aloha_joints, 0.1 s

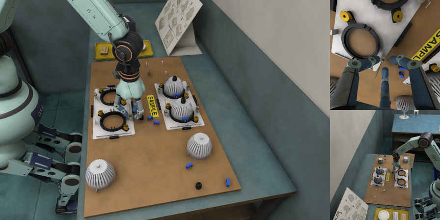R joints 24 24 105 3 42 -25, 415 -203 55, -2 -3 -100, 100 -2 -1, 27, tips 0 -22 147, 18 11 147, -19 11 147. Torso joints 206. Base. Camera 377 -807 637, 19 70 -69, 98 -22 4
[0.420, 0.423, 1.831, 0.059, 0.726, -0.433, 0.19, 0.000, -0.022, 0.147, 0.018, 0.011, 0.147, -0.019, 0.011, 0.147, 0.206, 0.000, 0.000, 0.000]

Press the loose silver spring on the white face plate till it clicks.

[0.421, 0.409, 1.825, 0.057, 0.747, -0.432, 0.19, 0.000, -0.022, 0.147, 0.018, 0.011, 0.146, -0.019, 0.011, 0.147, 0.206, 0.000, 0.000, 0.000]
